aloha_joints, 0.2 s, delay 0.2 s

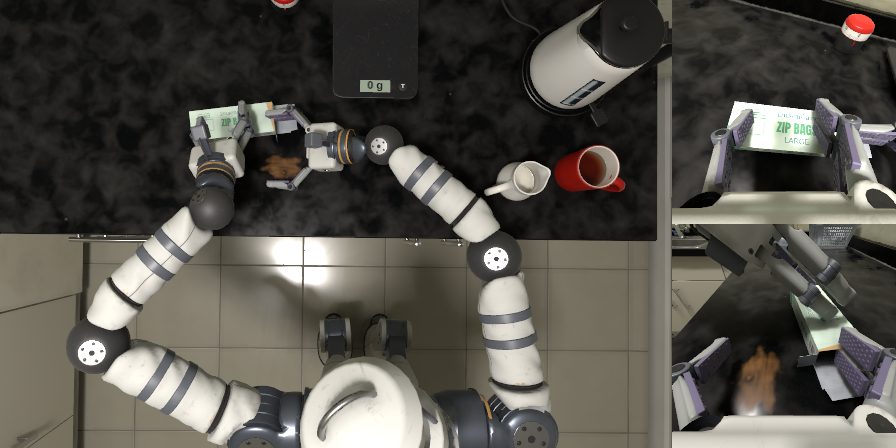R joints 121 -4 76 47 -13 -40 104, 542 226 29, 1 93 -38, 100 -1 0, 120. L joints -32 119 -116 108 58 57 75, 595 313 52, 76 8 -64, 20 -97 12, 75. Torso joints 323. Camera 385 110 959, 2 -2 -100, 1 -100 2
[-0.560, 2.082, -2.022, 1.894, 1.020, 1.000, 1.302, 0.63, 2.118, -0.069, 1.332, 0.819, -0.233, -0.703, 1.810, 1.00, 0.323]

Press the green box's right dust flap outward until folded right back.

[-0.566, 2.084, -2.025, 1.888, 1.021, 0.995, 1.304, 0.63, 2.107, -0.100, 1.337, 0.731, -0.227, -0.753, 1.794, 1.00, 0.323]
